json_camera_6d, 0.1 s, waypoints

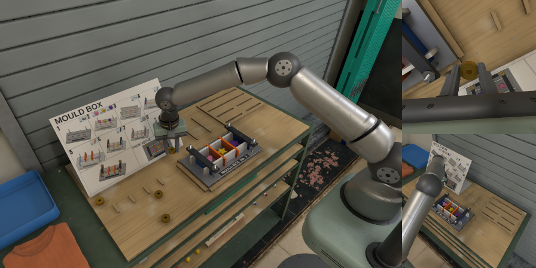R -108 58 1017, 0 76 64, -97 16 -19, 28. Camera 807, 0 -77 -64
{"arm": {"position": [-0.108, 0.058, 1.017], "rotation": [0.254, 0.623, -0.740, -0.967, 0.164, -0.194], "gripper": 0.028}}

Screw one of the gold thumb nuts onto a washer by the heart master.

{"arm": {"position": [-0.098, 0.036, 1.012], "rotation": [0.591, 0.517, -0.620, -0.807, 0.381, -0.452], "gripper": 0.001}}
